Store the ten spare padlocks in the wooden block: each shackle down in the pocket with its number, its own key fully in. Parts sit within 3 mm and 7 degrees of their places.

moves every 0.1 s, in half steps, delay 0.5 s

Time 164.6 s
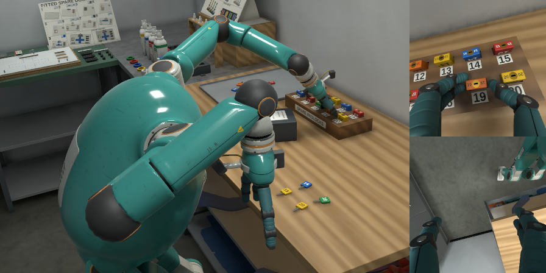C526 R516640447500600500485500599126t500425646i512574647m488574647e454617423 L598685666554581525520517403039t500528645i512474646m488470647e504611680

L495480498t500502501
L496464500t500499500
L497452499t500498500
L499448498t500497500
L499458498t500498500
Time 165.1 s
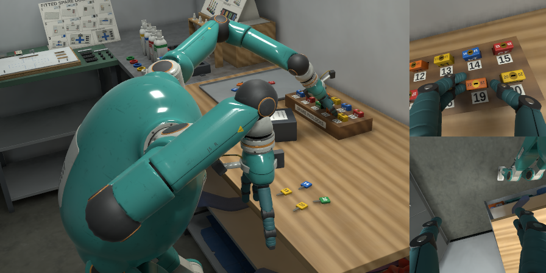C526 R516640447500600500485500599126t500425646i512574647m488574647e454617423 L598685666553581525520517403042t500531645i512472646m488471646e504611680

L500474500
hold
hold
L500500500
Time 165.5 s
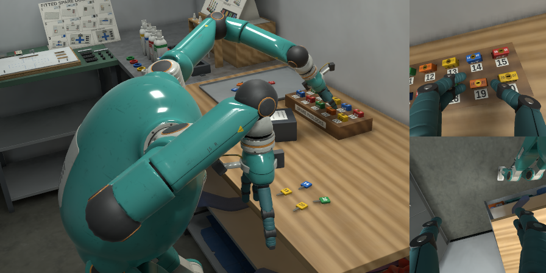C526 R516640447500600500485500599126t500425646i512574647m488574647e454617423 L597675665553581525520517403042t500531646i512472646m488471646e502608681

hold
Lt500501501i500498501m500499501
Lt500510503i500489503m500490503
Lt500524504i500476504m500474504
